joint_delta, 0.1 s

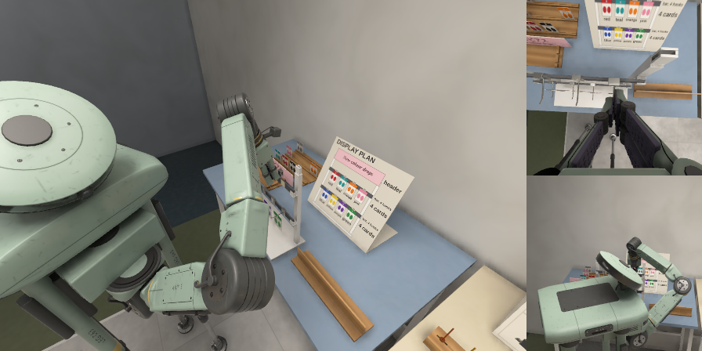R joints -3 122 -51 103 -65 104 58, 384 390 312, 17 30 -94, 89 -46 1, 1. Torso joints 599. Base. Camera 681 -103 747, -44 67 -60, 86 51 -7

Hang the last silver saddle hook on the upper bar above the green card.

R500495485517487481534499 T501
